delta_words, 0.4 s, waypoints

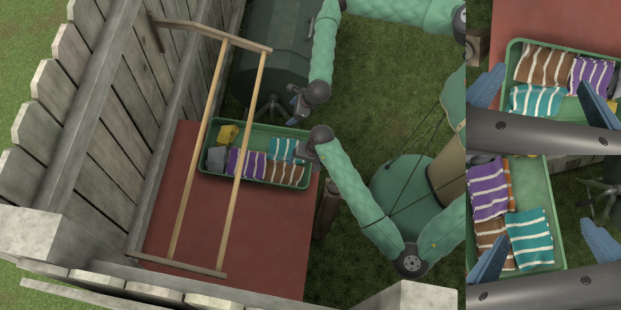R 112 1576 892, -45 89 10, 20 0 98, 90. L 144 1594 661, -27 96 -12, -95 -24 21, 90. Base. Camera 1820, -7 91 41, 100 8 0

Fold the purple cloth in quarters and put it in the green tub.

done
